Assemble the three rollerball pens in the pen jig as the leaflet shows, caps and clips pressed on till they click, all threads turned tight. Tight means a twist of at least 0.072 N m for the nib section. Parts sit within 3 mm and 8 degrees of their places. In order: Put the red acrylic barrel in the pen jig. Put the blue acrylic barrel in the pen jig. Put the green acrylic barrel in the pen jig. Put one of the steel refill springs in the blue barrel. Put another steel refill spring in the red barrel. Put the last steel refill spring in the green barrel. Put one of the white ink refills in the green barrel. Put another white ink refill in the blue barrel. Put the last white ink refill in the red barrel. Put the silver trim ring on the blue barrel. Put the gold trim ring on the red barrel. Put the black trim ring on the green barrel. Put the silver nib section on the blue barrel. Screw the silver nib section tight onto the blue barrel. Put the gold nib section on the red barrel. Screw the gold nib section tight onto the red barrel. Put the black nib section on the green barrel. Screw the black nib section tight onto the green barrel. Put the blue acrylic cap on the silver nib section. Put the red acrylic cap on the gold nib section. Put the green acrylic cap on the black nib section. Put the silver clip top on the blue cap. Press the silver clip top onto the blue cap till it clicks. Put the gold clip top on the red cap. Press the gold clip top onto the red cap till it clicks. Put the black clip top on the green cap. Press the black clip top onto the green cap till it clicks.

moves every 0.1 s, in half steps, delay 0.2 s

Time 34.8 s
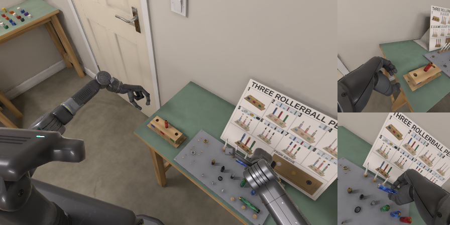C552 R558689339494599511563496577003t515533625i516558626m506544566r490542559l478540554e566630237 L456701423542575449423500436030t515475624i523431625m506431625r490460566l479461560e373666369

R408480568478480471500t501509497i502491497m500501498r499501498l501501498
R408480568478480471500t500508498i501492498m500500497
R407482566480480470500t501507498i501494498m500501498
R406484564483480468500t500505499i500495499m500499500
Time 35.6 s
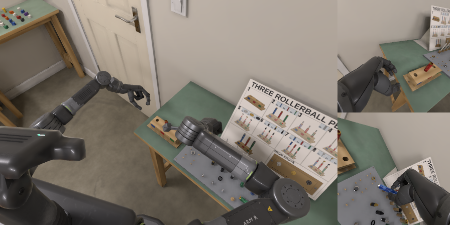C552 R525683364534593488539498592003t516533624i516558626m507544565r490542558l478541552e561649294 L456701423542575449423500436030t515475624i523431625m506431625r490460566l479461560e372666369

R408484563488478465500e413448613
R409482562489480466500e406452601
R409484562489480466500i501495498e399470589
R408488561493480466500m500499501e393478578
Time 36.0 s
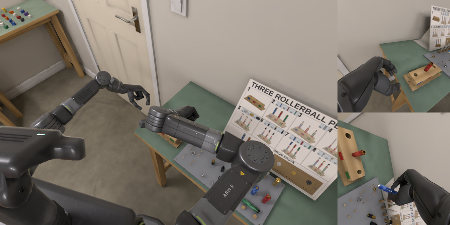C552 R508680377557581487525498597003t516533624i516558626m507545566r490541559l478540554e546642319 L456701423543575449423500436030t515475624i523431625m506431625r490460566l479461560e372666369

R409486562498480465500t501507498i501494498
R410486559498478465500t501508498i501493498m500500499r500501499l501501499
R413488560498478465500t501509497i501492497m500501498r500501498l501501498
R414490559498478465500t501510497i502490497
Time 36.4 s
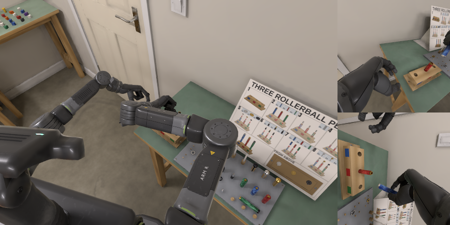C552 R491677390575565492512498599003t516533624i516558626m507544567r490541559l478540554e526637334 L456701423543575449423500436030t515475624i523431625m506431625r490460566l479461560e372666369

R419502555500480464500t501511497i502489496m500500498r500501498l500501498e396512528
R428524547500480464500m500500498r500501498e408542517
R449554532500480468500t501511497e433572505
R471574518501482473500e459586494
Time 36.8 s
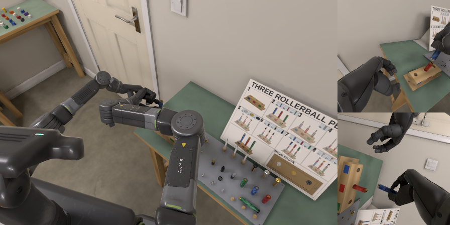C552 R475675401589545502498499600003t516533624i516557626m507545564r490543557l478542552e504635342 L456701423543574449423500436030t515475624i523431625m506431625r490460566l479461560e372666369

R491578504501486480500e479584488
R499566498501492487500e490572485
R502544499501496494500t501510497i501491497m500500499e495552486
R501532497t501506498i501495498e495540489
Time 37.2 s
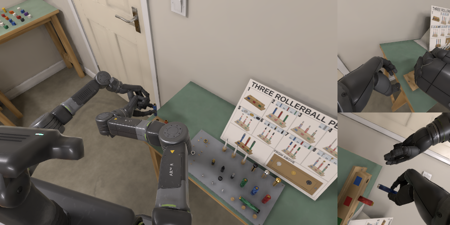C552 R470688405595529511488500599003t516533624i516557625m507545563r490543556l478542551e494650342 L456701423543574449423500436030t515475624i523431625m506431625r490460566l479461560e372666369

R502522496t501505499i500496499m500500501r500499501l501499501e497526492
Rm500499503r500499502l501499502e499514496
R503502498
Rm500500503r500500502
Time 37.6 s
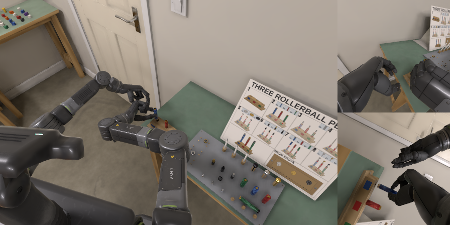C552 R469694405595527512487500599003t516533624i516558626m507545563r490543557l478541552e493658339 L456701423543574449423500436030t515475624i523431625m506431625r490460566l479461560e372666369

hold
hold
hold
hold
hold
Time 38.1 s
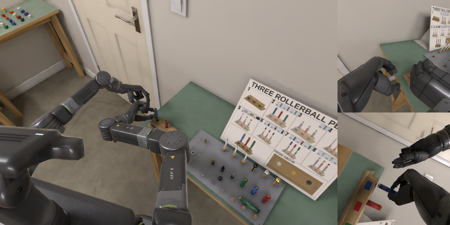C552 R470694406595528512487500599003t516533625i516558626m507544567r490542559l479541553e493659339 L456701423543574449423500436030t515475624i523431625m506431625r490460566l479461560e372666369

hold
R505498497
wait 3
R501500497499500498500
R499502496499500496500e495512496
R501504494498500494500e495518493
